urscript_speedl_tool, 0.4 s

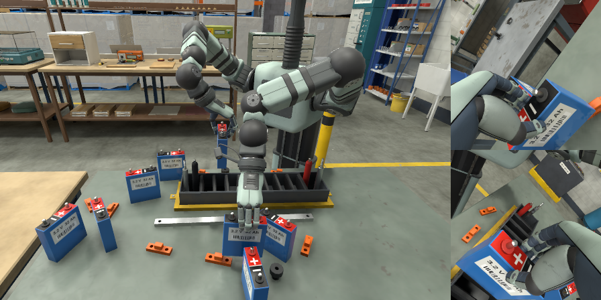R -3 333 746, -2 100 9, 100 1 2, 24, tips 11 21 104, 17 57 105, 4 58 105, -11 58 102. L 49 427 453, -1 100 0, 8 0 100, 24, tips 12 -21 104, 15 -58 105, 3 -58 105, -11 -57 102. Base. Camera 572, 1 47 88, 100 -2 0

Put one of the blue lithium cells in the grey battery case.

speedl(in_tool([-0.057, 0.191, 0.114, 0.02, 0.07, -0.09]), a=5) # right
rq_move(226) # right
set_thumb([0.000, 0.000, 0.000]) # right
set_index([0.000, 0.000, 0.000]) # right
set_middle([0.000, 0.000, 0.000]) # right
set_ring([0.000, 0.000, 0.000]) # right
speedl(in_tool([-0.002, -0.003, 0.001, 0.00, 0.01, 0.00]), a=5) # left
rq_move(228) # left
set_thumb([0.000, 0.000, 0.000]) # left
set_index([0.000, 0.000, 0.000]) # left
set_middle([0.000, 0.000, 0.000]) # left
set_ring([0.000, 0.000, 0.000]) # left
set_base([0.000, 0.000, 0.000])
